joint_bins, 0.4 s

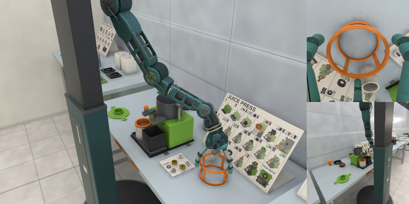R joints 65 27 44 -22 -34 -146, 266 -449 84, 0 0 -100, -10 100 0, 143, tips 0 -80 153, 69 40 152, -69 40 152. Torso joints 811. Base. Camera -458 -1039 860, 50 73 -46, 82 -58 -2

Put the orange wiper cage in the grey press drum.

128 128 128 128 128 128 209 128 131 129 121 124 129 134 125 129 128 128 128 128
